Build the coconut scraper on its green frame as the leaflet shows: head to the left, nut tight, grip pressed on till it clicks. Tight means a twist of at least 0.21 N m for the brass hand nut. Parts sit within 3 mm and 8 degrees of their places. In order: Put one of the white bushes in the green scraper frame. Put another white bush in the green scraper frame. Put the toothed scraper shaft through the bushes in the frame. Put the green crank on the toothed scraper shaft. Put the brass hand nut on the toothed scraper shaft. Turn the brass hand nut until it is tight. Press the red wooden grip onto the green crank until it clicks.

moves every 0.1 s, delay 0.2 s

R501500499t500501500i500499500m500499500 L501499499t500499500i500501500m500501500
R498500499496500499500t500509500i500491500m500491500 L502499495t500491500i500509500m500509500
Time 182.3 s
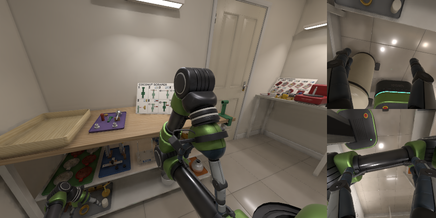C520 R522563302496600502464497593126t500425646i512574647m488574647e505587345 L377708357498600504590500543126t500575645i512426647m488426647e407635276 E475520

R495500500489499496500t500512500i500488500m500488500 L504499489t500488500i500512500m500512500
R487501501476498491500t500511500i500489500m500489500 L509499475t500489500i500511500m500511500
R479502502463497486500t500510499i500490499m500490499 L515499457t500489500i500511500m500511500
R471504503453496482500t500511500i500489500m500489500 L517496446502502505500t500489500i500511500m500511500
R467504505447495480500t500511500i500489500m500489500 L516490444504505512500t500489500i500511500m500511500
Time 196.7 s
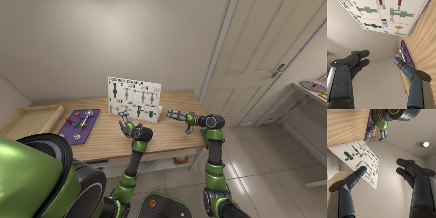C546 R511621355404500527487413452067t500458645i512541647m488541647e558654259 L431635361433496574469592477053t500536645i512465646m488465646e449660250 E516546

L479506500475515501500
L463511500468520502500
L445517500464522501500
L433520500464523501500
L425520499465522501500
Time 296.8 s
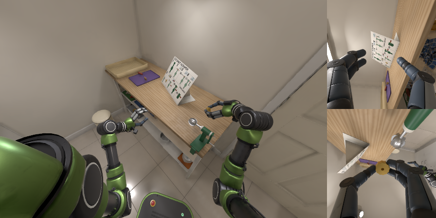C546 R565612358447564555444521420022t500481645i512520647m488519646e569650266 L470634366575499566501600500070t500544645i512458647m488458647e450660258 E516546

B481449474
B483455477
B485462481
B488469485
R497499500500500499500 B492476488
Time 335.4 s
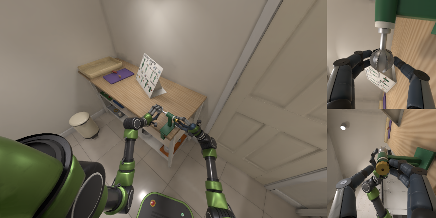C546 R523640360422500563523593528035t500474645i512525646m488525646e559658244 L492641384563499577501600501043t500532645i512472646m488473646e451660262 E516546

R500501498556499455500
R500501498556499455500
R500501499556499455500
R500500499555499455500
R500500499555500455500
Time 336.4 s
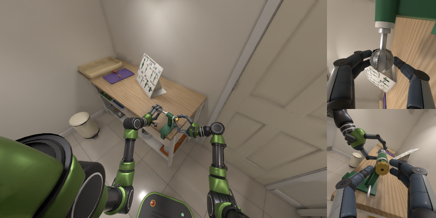C546 R523641360421499562543428554035t500473645i512526646m488526646e562655254 L492641384563499577501600501043t500532645i512472646m488473646e451660262 E516546

R501499499556501455500
R502499499556501455500
R501499499556501455500
R501499499556501455500
R501499498556501455500
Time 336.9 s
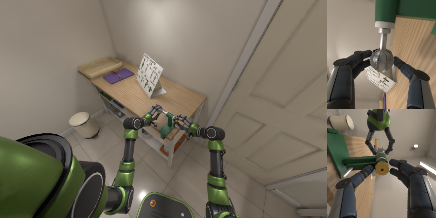C546 R524641361421499561486403481035t500473645i512526646m488526646e559658244 L492641384563499577501600501043t500532645i512472646m488473646e451660262 E516546

R501499498555501456500
R501499498551501461500
R501499499543501467500
R501499499529502478500
hold
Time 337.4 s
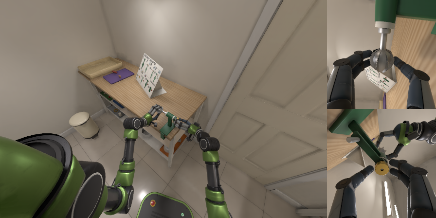C546 R523640361421500561444462427035t500473645i512526646m488526646e557660231 L492641384563499577501600501043t500532645i512472646m488473646e451660262 E516546

hold
hold
hold
hold
Rt500504500i500496500m500496500
R501500498500499501500
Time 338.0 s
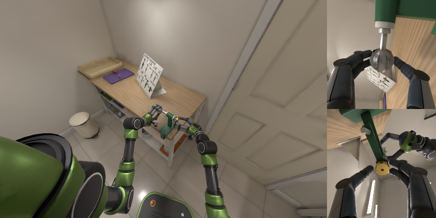C546 R524640361422500562439478424035t500473645i512526646m488526646e557660229 L492641384563499577501600501043t500532645i512472646m488473646e451660262 E516546

R501500498499499501500i500496500m500496500
Rt500504500i500496500m500496500
R500499499497500502500i500496500m500495500
R500499499494500505500t500499500i500495500m500501500
R500499499485500512500t500508498i500494498m500493498
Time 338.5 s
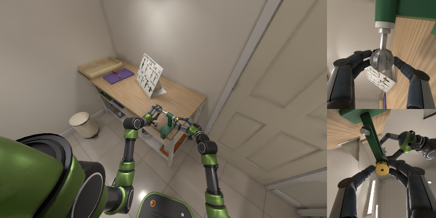C546 R524641361421500562440476424026t500478645i512521647m488521647e557660229 L492641384563499577501600501043t500532645i512472646m488473646e451660262 E516546

R500499499475500521500t500518493i500487495m500486495
R500499499462500530500t500520492i500487495m500485495
R501500499453500537500t500516494i500488496m500487496
R501499498447500541500t500517493i500486495m500485495
R500499498445500543500t500519492i500484494m500483494
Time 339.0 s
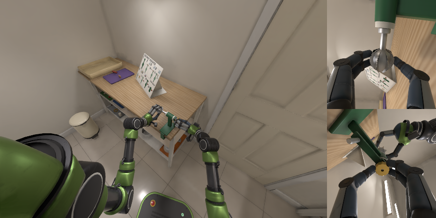C546 R524641361421499562454434441022t500480644i512519646m488520646e557659235 L492641384563499577501600501043t500532645i512472646m488473646e451660262 E516546

R500499497444499544500t500522490i500482493m500481493
R500499497444499544500t500524489i500481492m500480492
R500499497443498544500
R500499497443498544500
R501499497444498544500t500523490
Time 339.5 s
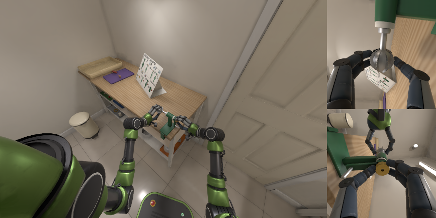C546 R523641360422499563510401510022t500481644i512519646m488520646e559657248 L492641384563499577501600501043t500532645i512472646m488473646e451660262 E516546

R501499497444498544500
R501498498444498544500
R501498498444498545500
R501498498444499545500
R501499498444499545500
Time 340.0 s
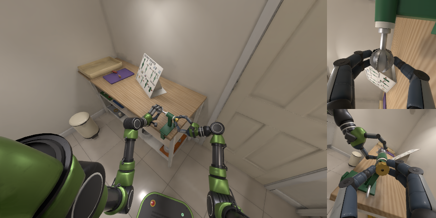C546 R523640360422500562557458571022t500481644i512519646m488519646e562655255 L492641384563499577501600501043t500532645i512472646m488473646e451660262 E516546

R501499498444499545500
R501499498444499545500
R501498498444499546500
R501498498444500546500
R501498498444500546500 Lt500473491i500518495m500518495
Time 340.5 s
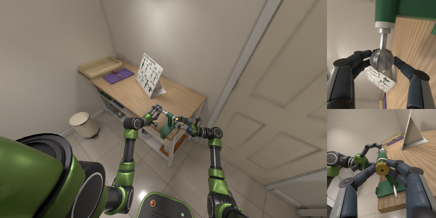C546 R523640360421501562549562562022t500480644i512518646m488519646e562656252 L492641384563499577501600501043t500532645i512472646m488473646e451660262 E516546

R501498498444500546500
R502499499444500546500
R502499499444501546500
R502499499444501546500
R502499498445501545500
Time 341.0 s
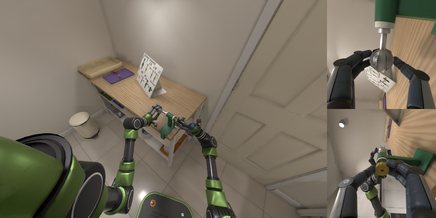C546 R523640361421501561501600500022t500480644i512518646m488519646e558659240 L492641384564499577501600501043t500531645i512471646m488472646e451660262 E516546

R501500498450501541500
R501500498458501534500
R502499498472502523500
R502498498485502513500 Lt500475492i500520494m500520493
R501498498
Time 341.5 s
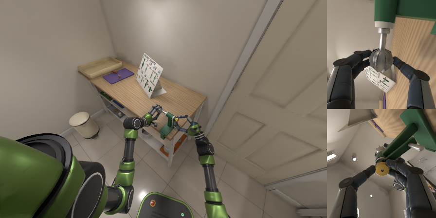C546 R523640361421500561455568442021t500480644i512518645m488520646e557660230 L492641384564500577500600500043t500531645i512470646m488471646e451660262 E516546

R501498498
hold
hold
Rt500512496i500491497m500489497
R501498498500500500500t500499500i500499500m500499500
R501498498501500499500t500498500i500501500m500501500
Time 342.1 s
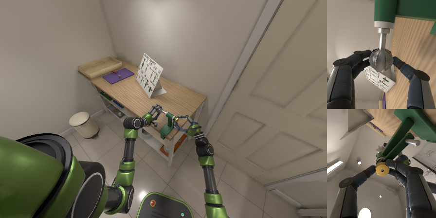C546 R523640361421499562452563439022t500480644i512518645m488520646e557660229 L492641384564500577500600500043t500531645i512470646m488471646e451659262 E516546

R501498498504500497500t500497500i500502500m500502500
R500499498512501491500t500497500i500503500m500503500
R500499498520501484500
R500499498531501476500t500499500
R501499499537501471500
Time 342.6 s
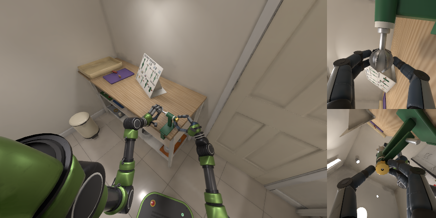C546 R523640361421500562457573446030t500476645i512522646m488524647e557660230 L492641384564499577501600501043t500531645i512471646m488472646e451660262 E516546

R501499499538500471500i500501500
R501499499534500474500m500501500
R501499498523500483500t500499500i500501500
R501499498512500491500i500502500
Rt500498501m500501500
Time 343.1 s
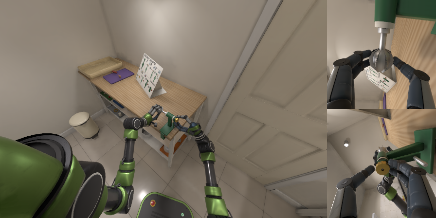C546 R523640361422499562489599488032t500476645i512524646m488525647e558659237 L492641384564499577501600501043t500531645i512470646m488471646e451660262 E516546

Rt500498501
hold
Ri500501500
Rt500505500i500496500m500495500
hold
Rt500505500m500495500
Rt500505500i500496500m500495500
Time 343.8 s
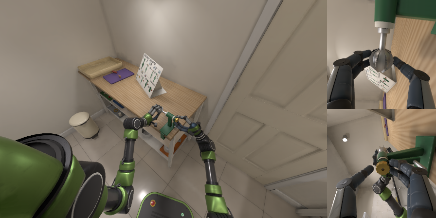C546 R523640361421499562492599491031t500476645i512524646m488524647e558659238 L492641384564499577501600501043t500531645i512471646m488471646e451660262 E516546

R500499499499500501500t500505500i500496500m500499500
Rt500504498i500497499m500496498
Rt500514494i500490496m500488495
Rt500522490i500483494m500481493
Rt500517493i500487496m500485495
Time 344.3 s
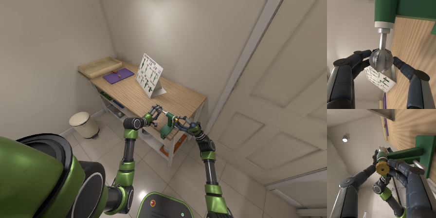C546 R523640361422500562492599490025t500480645i512521646m488521647e558659238 L492641384564499577501600501043t500531645i512471646m488472646e451660262 E516546

R501499498499500501500i500487496
R501499498494500505500
R501499498486500512500
R501499499475500520500
R501500499465500528500t500519492i500485495m500483494
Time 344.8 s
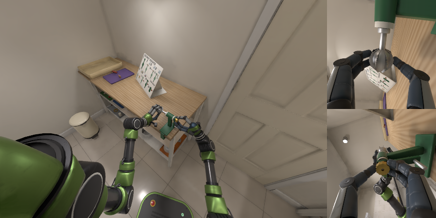C546 R523640361422500562487598484022t500481644i512520646m488520646e558659237 L492641384564499577501600501043t500531645i512470646m488471646e451660262 E516546

R501500499461500531500t500521490i500484494m500481493
R501500498463500530500t500523489i500483494m500478492
R501499498471500524500
R500497497482500515500t500523489i500486494m500477491
Ri500488495m500475490
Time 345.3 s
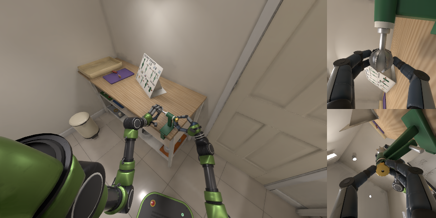C546 R524641361421500562456569443020t500482644i512516645m488522647e557660230 L492641384564500577500600500043t500531645i512470646m488471646e451660262 E516546

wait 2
Lt500476493i500521494
Rt500517493i500492497m500480493 Lt500482496i500516496m500516496
R499496496499500502500t500506498i500497499m500493498 L500498497502500500500t500494499i500505499m500505499
Rt500499500i500501500m500501500 Lt500501500i500499500m500499500
Rt500498500i500502500m500502500 Lt500502500i500498500m500498500
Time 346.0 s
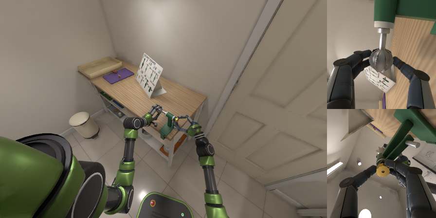C546 R524641361422501562452562439021t500482644i512516645m488523647e557660228 L492641384564500577500600500043t500531645i512470646m488471646e451659262 E516546

R500496496501500501500t500497500i500503500m500503500 L500498497500500499500t500502500i500496500m500497500
R504497494t500496500i500503500m500504500 L497499495t500503500i500496500m500496500
R510497489501500499500t500486501i500514500m500510500 L492499490t500511500i500489500m500488500
R521494480501500497500t500480501i500522500m500513500 L483500479t500512500
R527490472502501493500t500485501i500519500 L473499470t500508500
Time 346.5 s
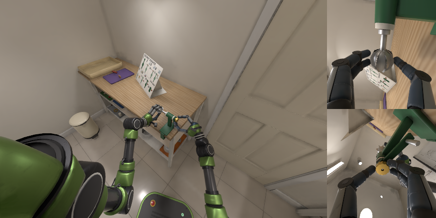C546 R524640360422499562451562439031t500477644i512522646m488528647e557660228 L491641383564499577501600501052t500536645i512466647m488467646e451660261 E516546

R522487474504504482500i500509500m500506499 L460496467500501501500t500502500
R511487482507508470500i500501500 L449492471500503502500t500499500
R502489492510511461500 L443489480500504504500i500499500
R499493499512511457500 L443488489499506505500
R501495503512511455500 L454489495499505506500
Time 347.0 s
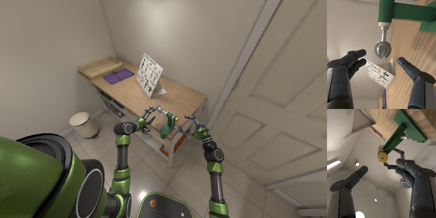C546 R532636353426513567463574445062t500460646i512540646m488539646e556660221 L477640373565500576499600500070t500545645i512458647m488458646e451660254 E516546

R505495505512511455500 L468491498499505505500
R509494506512512455500
R513492506513512455500 L493496499500502502500
R517491507513511455500
R521489508513510455500
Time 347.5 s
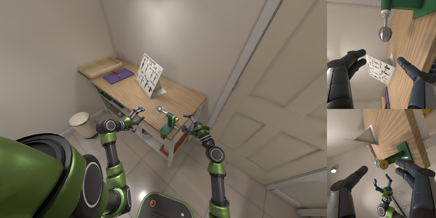C546 R534635354455538581509592462062t500460646i512539646m488539646e557660221 L463637371569505572493600499070t500545645i512457647m488458646e449660261 E516546

R524486509512510455500
R527483509513510455500
R529480507512510455500
R530478506512510455500
R530475505512510455500
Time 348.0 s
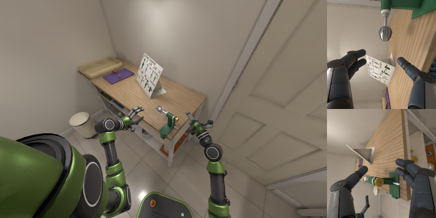C546 R544630358494538592559576472062t500460646i512539646m488539646e557660225 L463636371570506572492600499070t500545645i512457647m488458646e449660261 E516546

R529473504512510455500
R528471503511509454500
R527470501511509454500
R526469500510509454500
R524469499510509454500
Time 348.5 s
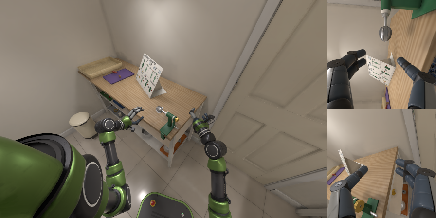C546 R556619361525516595591531471062t500460646i512539646m488539646e557660228 L463636371570506572492600499070t500545645i512457647m488458646e449660261 E516546

R520470498509509454500
R518472497508509454500
R515474496508509454500
R513477495507509453500
R510480495506509453500
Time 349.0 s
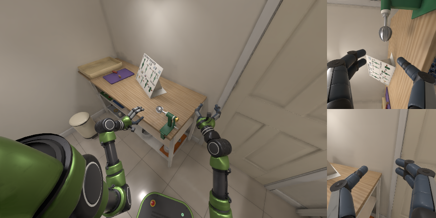C546 R565607361537482591588475460062t500460646i512539646m488539646e557660230 L463636371570506572492600499070t500545645i512457647m488458646e449660261 E516546

R507483495505509453500
R505487495504509453500
R503491496503510453500
R501495496502510453500
R500497496501511454500
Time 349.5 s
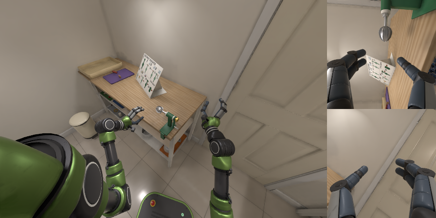C546 R569599359525453585550431447062t500460646i512539646m488539646e557660230 L463636371570506572492600499070t500545645i512457647m488458646e449660261 E516546

R499500496500511454500
R498501496499511455500
R497502497498510462500
R498501498498508471500
R499501498499505482500
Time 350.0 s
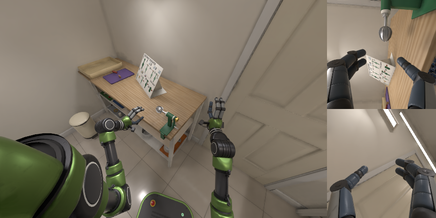C546 R568598358503443582491418443062t500460646i512539646m488539646e557660228 L463636371570506572492600499070t500545645i512457647m488458646e449660261 E516546

hold
hold
hold
R500499499
hold
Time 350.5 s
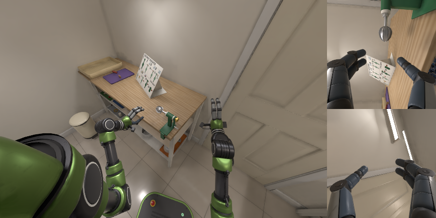C546 R567599358496444583471422445062t500460646i512539646m488539646e557660227 L463636371570506572492600499070t500545645i512457647m488458646e449660261 E516546

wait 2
B502504502
B505510507
B508519512
B511526517
B514534521
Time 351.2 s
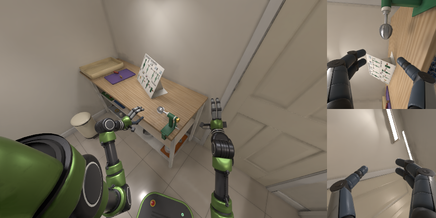C546 R567599358496444583471422445062t500460646i512539646m488539646e556660229 L462636371569506572492600500070t500545645i512457647m488458646e448660262 E516546

B517541526
B519547530
B521552534
B522557537
B524561539
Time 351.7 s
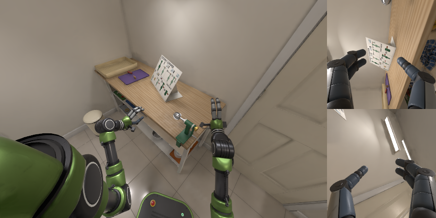C546 R567599358496444583471422445062t500460646i512539646m488539646e556660228 L462636371570506572492600499070t500545645i512457647m488458646e448660261 E516546

B526564541
B527567543
B527568544
B526568544
L499499498 B526568543
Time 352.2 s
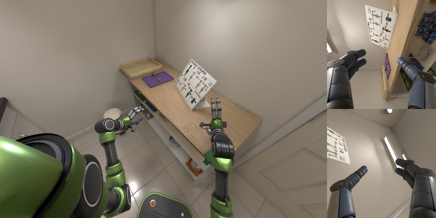C546 R567599358496444583471421445062t500460646i512539646m488539646e557660227 L462636371570506572492600499070t500545645i512457647m488458646e449660261 E516546

B526567542
B525564541
B524560539
B523556536
B521551533
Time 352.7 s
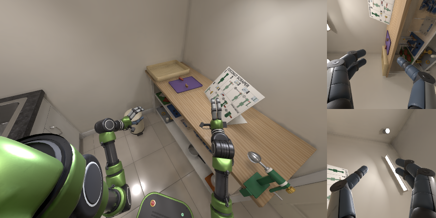C546 R567599357496444583471422445062t500460646i512539646m488539646e557660227 L463637371570506572492600499070t500545645i512457647m488458646e450660260 E516546

B518545529
B516539525
B513532521
B510524516
B507517511
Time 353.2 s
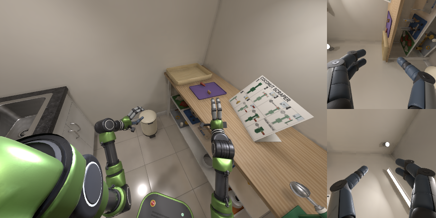C546 R568599357496444583471422445062t500460646i512539646m488539646e559660225 L463637371570506571492600499070t500545645i512457647m488458646e451660260 E516546

B504509506
B504503504
B509498508
B518497516
B528496525
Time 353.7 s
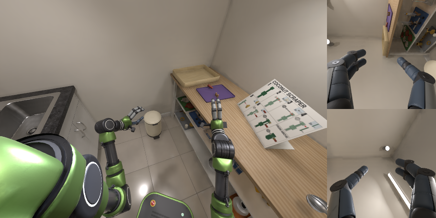C546 R568598358496444583471422445062t500460646i512539646m488539646e558660228 L463636371570506572492600500070t500545645i512457647m488458646e450660262 E516546

B538495534
B546494542
B552494548
B557494552
B561493556
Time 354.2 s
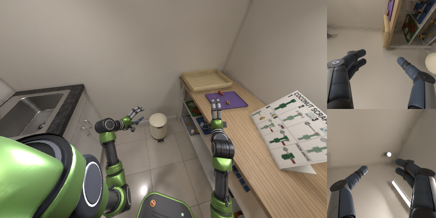C546 R567599358496444583471422445062t500460646i512539646m488539646e556660224 L462636371570506572492600499070t500545645i512457647m488458646e448660260 E516546

B564493558
B565493559
B564494558
B561494556
B557494552
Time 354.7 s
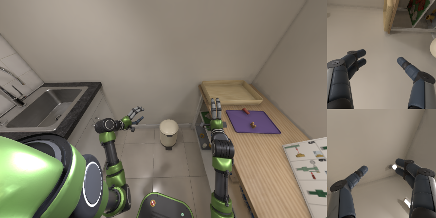C546 R567599358496444583471421445062t500460646i512539646m488539646e556660227 L462636371570506572492600499070t500545645i512457647m488458646e448660261 E516546

B551494548
B544495541
B536495534
B527496525
B518497516
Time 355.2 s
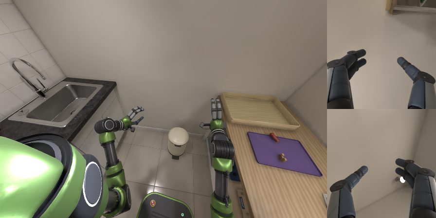C546 R567599357496444583471421445062t500460646i512539646m488539646e557660226 L462636370570506572492600499070t500545645i512457647m488458646e449660260 E516546

B508499507
hold
hold
hold
hold
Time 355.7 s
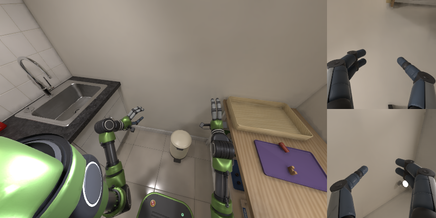C546 R567598357496444583471422445062t500460646i512539646m488539646e557660227 L462636371570506572492600500070t500545645i512457647m488458646e449660261 E516546

hold
hold
hold
hold
hold
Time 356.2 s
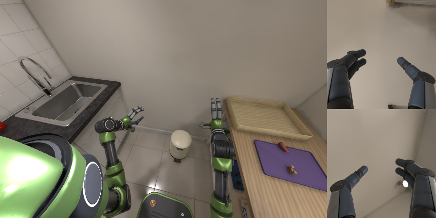C546 R567599358496444583471422445062t500460646i512539646m488539646e557660227 L462636371570506572492600499070t500545645i512457647m488458646e449660261 E516546

hold
hold
R503500499495497495500
R507501499489493489500
R520505499480488481500
R534510500474484475500
